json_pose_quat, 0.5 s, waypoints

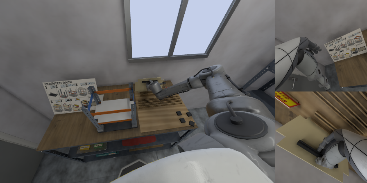R 719 -411 996, 96 -26 -6, -6 2 -100, 16, tips 16 35 134, 25 67 135, 6 67 135, -12 68 131. L 536 442 1434, 0 0 -100, -100 0 0, 104, tips 9 10 133, 25 -112 135, 7 -113 135, -11 -113 131. Base. Head -23 47. Camera 128 -30 1600, 63 -26 -73, -39 -92 0
{"right": {"position": [0.719, -0.411, 0.996], "rotation": [0.417, -0.444, 0.578, -0.543], "gripper": 0.016, "thumb": [0.016, 0.035, 0.134], "index": [0.025, 0.067, 0.135], "middle": [0.006, 0.067, 0.135], "ring": [-0.012, 0.068, 0.131]}, "left": {"position": [0.536, 0.442, 1.434], "rotation": [0.001, 0.707, -0.707, 0.000], "gripper": 0.104, "thumb": [0.009, 0.010, 0.133], "index": [0.025, -0.112, 0.135], "middle": [0.007, -0.113, 0.135], "ring": [-0.011, -0.113, 0.131]}, "base": [0.000, 0.000, 0.000], "head": [-0.398, 0.819]}

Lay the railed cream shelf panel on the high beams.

{"right": {"position": [0.720, -0.411, 0.995], "gripper": 0.006, "thumb": [0.017, 0.040, 0.134], "index": [0.025, 0.061, 0.135], "middle": [0.006, 0.063, 0.135], "ring": [-0.012, 0.062, 0.131]}, "left": {"rotation": [0.002, 0.707, -0.707, 0.000]}, "head": [-0.400, 0.820]}
